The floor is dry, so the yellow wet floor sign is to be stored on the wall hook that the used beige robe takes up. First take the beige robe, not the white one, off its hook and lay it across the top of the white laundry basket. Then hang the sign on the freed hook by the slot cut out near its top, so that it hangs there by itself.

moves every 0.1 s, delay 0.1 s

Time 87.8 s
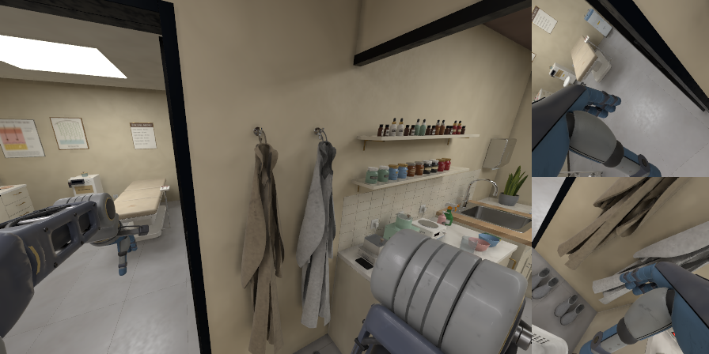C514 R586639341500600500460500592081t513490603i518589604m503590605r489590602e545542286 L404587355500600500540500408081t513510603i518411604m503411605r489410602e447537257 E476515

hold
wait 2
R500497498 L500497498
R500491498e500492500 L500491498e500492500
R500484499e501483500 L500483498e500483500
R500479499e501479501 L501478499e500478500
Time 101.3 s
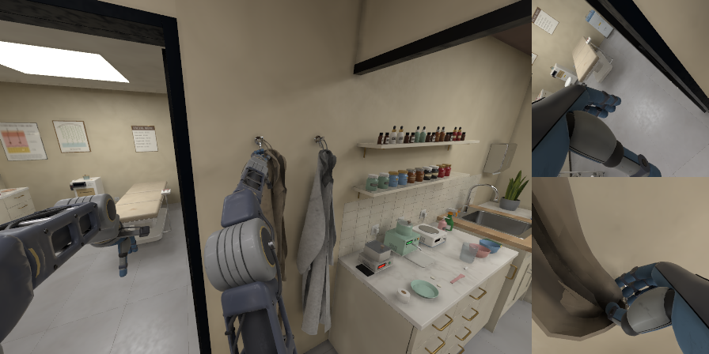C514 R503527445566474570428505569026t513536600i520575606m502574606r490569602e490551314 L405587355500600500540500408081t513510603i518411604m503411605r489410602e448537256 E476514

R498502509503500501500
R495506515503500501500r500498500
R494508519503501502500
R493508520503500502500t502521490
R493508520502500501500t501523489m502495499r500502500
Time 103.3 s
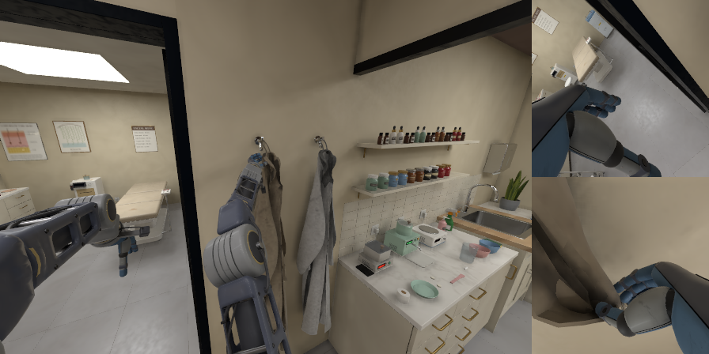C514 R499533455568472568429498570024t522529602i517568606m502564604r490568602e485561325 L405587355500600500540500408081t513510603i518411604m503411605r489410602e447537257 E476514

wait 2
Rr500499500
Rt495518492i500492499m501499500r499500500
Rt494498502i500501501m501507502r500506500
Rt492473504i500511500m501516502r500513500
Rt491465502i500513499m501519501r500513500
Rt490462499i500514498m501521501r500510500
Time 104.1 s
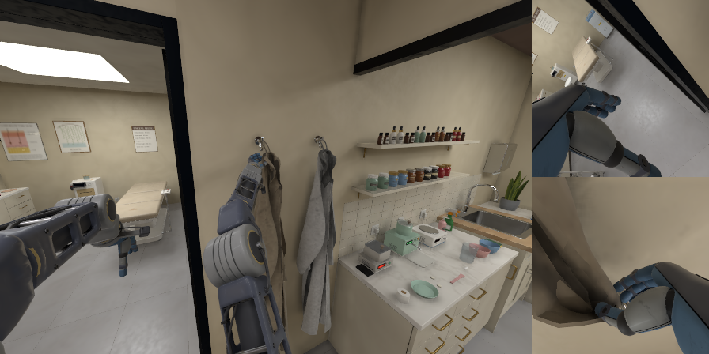C514 R499533455568472568429498570053t517511606i517577607m503576606r489580603e485561325 L405587355500600500540500408081t513510603i518411604m503411605r489410602e448537257 E476514

R501499498t494480497i500508499m500509500
Rt498494499m500503500r500503500
hold
Ri500499500
hold
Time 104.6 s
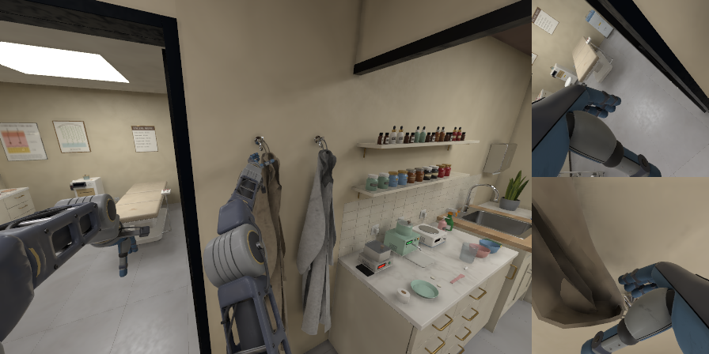C514 R499533455568472568429498570079t512493604i517585606m503585605r489585603e485561325 L405587355500600500540500408081t513510603i518411604m503411605r489410602e447537256 E476514

Rt500501500
hold
hold
hold
R503499501
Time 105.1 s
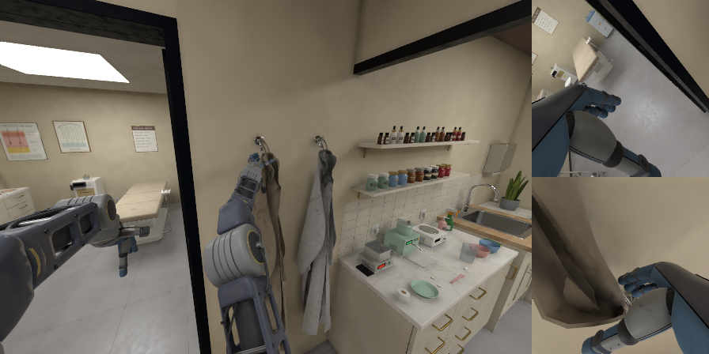C514 R499533455568472568429498570078t513494604i517584605m503585605r489585603e485561325 L405587355500600500540500408081t513510603i518411604m503411605r489410602e447537256 E476514

R506499506501501499500
R509500508502502498500
R508502507502502498500
R506501503501502498500
hold
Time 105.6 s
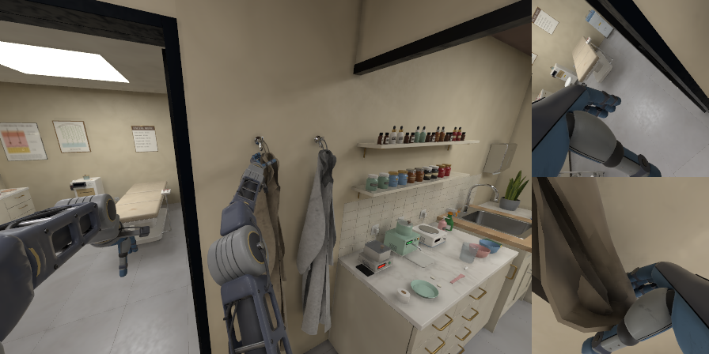C514 R502534459569469565431499573078t512494604i517584605m503585605r489585603e485565330 L405587355500600500540500408081t513510603i518411604m503411605r489410602e448537256 E476514

hold
Rt501500500
hold
R503500500501501500500t502500500
R503500500501503500500
R506502501501505499500t502499500
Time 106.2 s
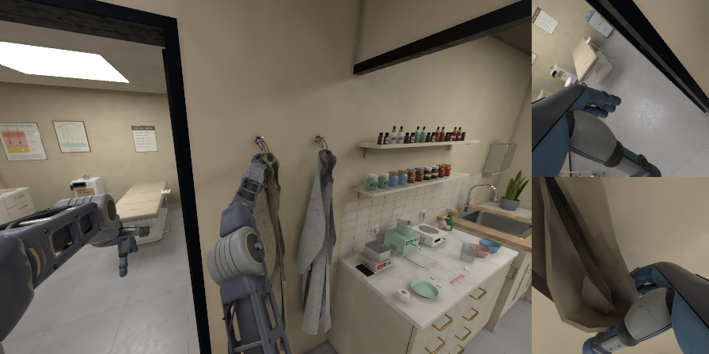C514 R503534459570469564432499574077t512495604i517584605m503585605r489585603e483567331 L405587355500600500540500408081t513510603i518411604m503411605r489410602e447537257 E476514

R509502501500505499500e481529515
R505500500501504499500e481535517
R495497498502504499500t503500500e484537518
R494496497502505498500e491534517
R496498497502506498500e497529516
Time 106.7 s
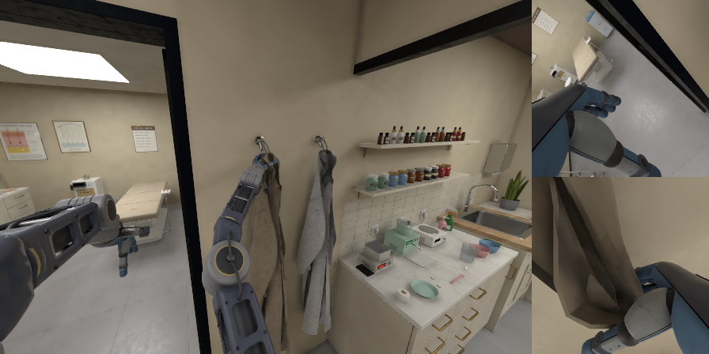C514 R504534459575466556440499580079t514494604i517585605m503585605r489585603e475584339 L405587355500600500540500408081t513510603i518411604m503411605r489410602e448537256 E476514

R499499498502505499500t499500500
R500500498501504499500
hold
hold
hold
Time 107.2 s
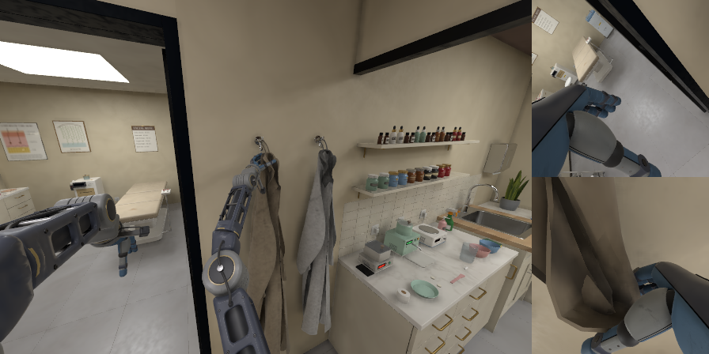C514 R503534459578464552445499583079t513494604i517585605m503585605r489585603e475590343 L405587355500600500540500408081t513510603i518411604m503411605r489410602e448537256 E476514

hold
R501499499t500504501i500496500m500496500r500498500
Rt500506500i500495500m500495500r500496500
Rm500495500
R501499498t500504500m500495500r500496500
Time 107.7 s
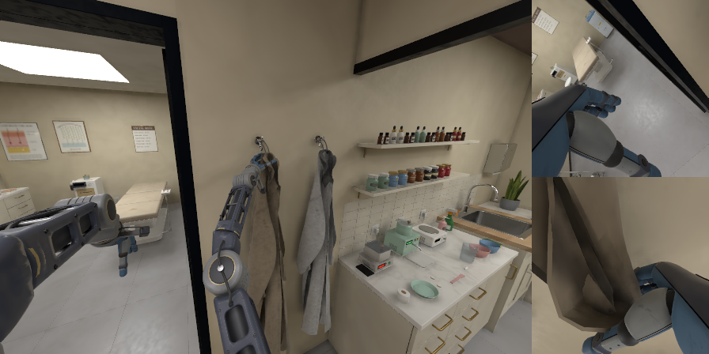C514 R503534459578464551445499583070t512499605i517581605m503581605r489582602e476590343 L405587355500600500540500408081t513510603i518411604m503411605r489410602e448537256 E476514

Rt500505500i500501500m500495500r500496500
Rt501506500m501500500r500496500
Rt501505500m500501500r500496500
Rt501505500r500496500
Rt500505500r500496500
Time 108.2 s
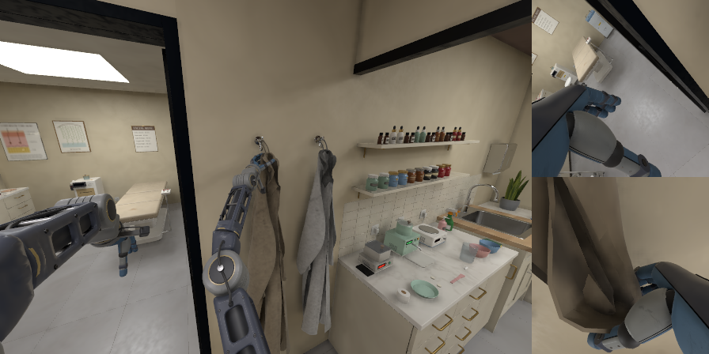C514 R503534459578464551445499583064t512505604i518582605m503581605r489576602e475590343 L405587355500600500540500408081t513510603i518411604m503411605r489410602e448537256 E476514

Rt500505500r500496500
Rt500505500r500496500
Rt500504500r500496500
Rt501504500r500501500
Rt501504500
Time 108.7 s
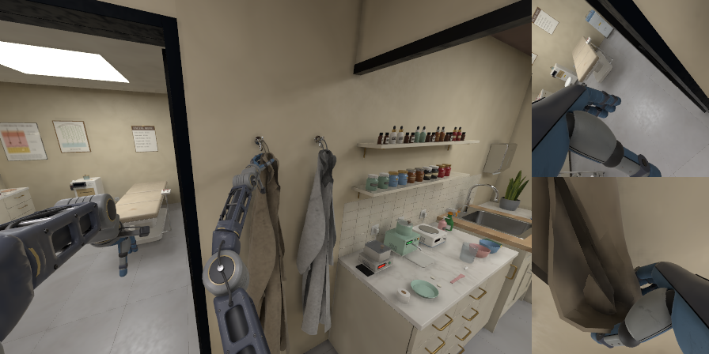C514 R503534459578464552445499583058t512511604i517582605m503581605r489574602e475589343 L405587355500600500540500408081t513510603i518411604m503411605r489410602e448537256 E476514

hold
Rt500503500
Rt500503500
Rt501508499i500494501m500497500
Rt502521496i500486501m500492500
Rt503531490i500479501m500488500r500498500
Ri499480500
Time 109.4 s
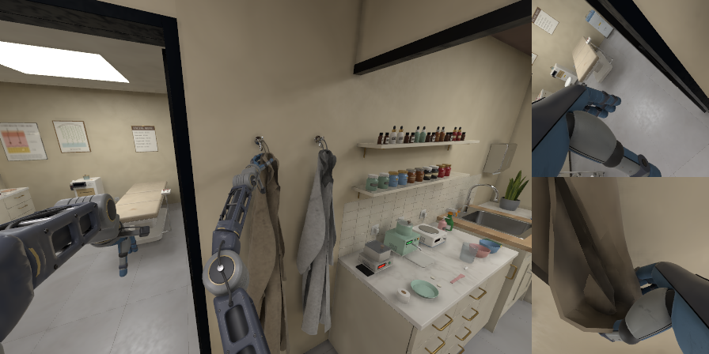C514 R503534459578464552444499583041t512525603i518577606m503579605r489574602e475589343 L405587355500600500540500408081t513510603i518411604m503411605r489410602e448537256 E476514

Rt504520491i499478497m501486498r500495500
Rt504517493m501486498r500495500
Rt504517493i499478497m501485498r500495499
Rt504519492m501485498r500495499
Rt505520491i498479497
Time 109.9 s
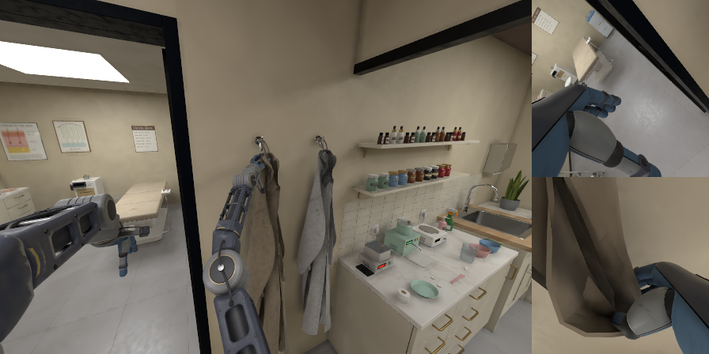C514 R503534459577464552444500583029t511532601i519573606m503575605r489570602e476589343 L405587355500600500540500408081t513510603i518411604m503411605r489410602e448537256 E476514

R504496493
R507493489
R508488486
R508482486
R508476487
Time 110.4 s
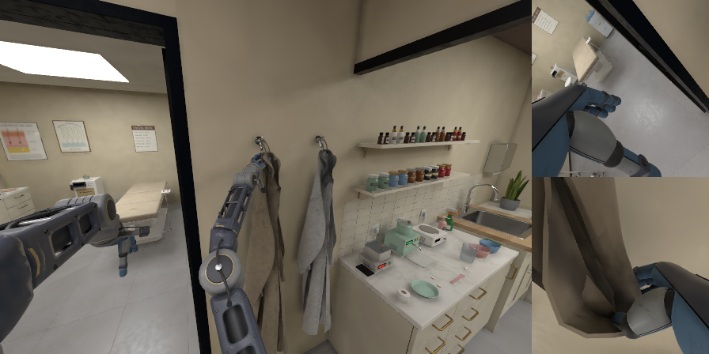C514 R504532456577465553444502583028t512533601i521573606m504575605r489570602e474585339 L405587355500600500540500408081t513510603i518411604m503411605r489410602e448537256 E476514

R508471487
R508470488
R505471491m499486498r501495500
R504474492504501501500
R504478493
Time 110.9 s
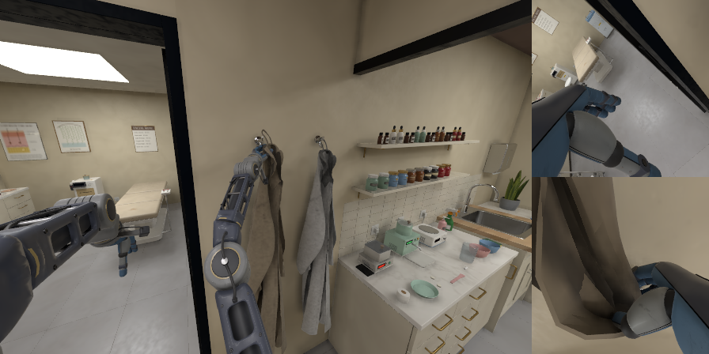C514 R506519452578464552445500583026t512533601i521570606m504573605r490568602e481579339 L405587355500600500540500408081t513510603i518411604m503411605r489410602e448537256 E476514

R502486495
hold
R502497497
hold
hold
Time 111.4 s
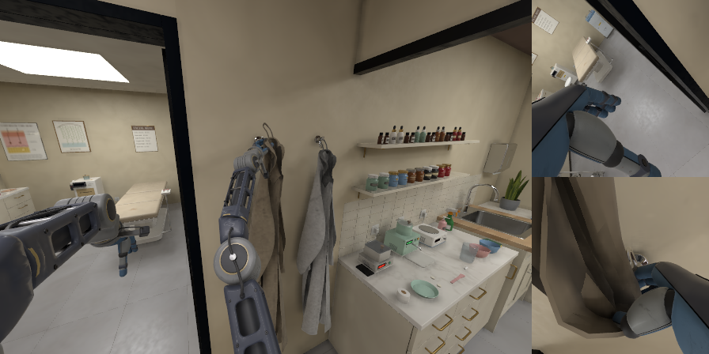C514 R507516451578464551445499583024t513534600i521569605m504572605r490567602e483578340 L405587355500600500540500408081t513510603i518411604m503411605r489410602e448537256 E476514

Rt505519491i496482497r500496500 E487511
E460534
Rr500498500 E425563
Rm500490498r501500500 E395589
E376605
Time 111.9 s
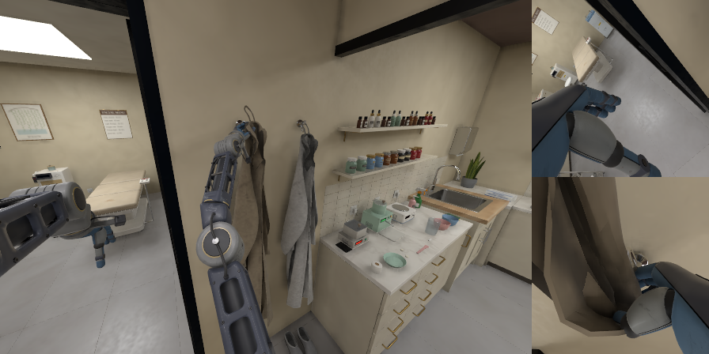C523 R463512449567464565430499571023t514534600i520569605m504571605r490566602e462574335 L382583335500600500557500418081t513510603i518411604m503411605r489410602e443533246 E465524

R502498498501500501500 E373607
Rt503517492i496482497r500497500 E387595
E417570
hold
Rt503516493r500500499
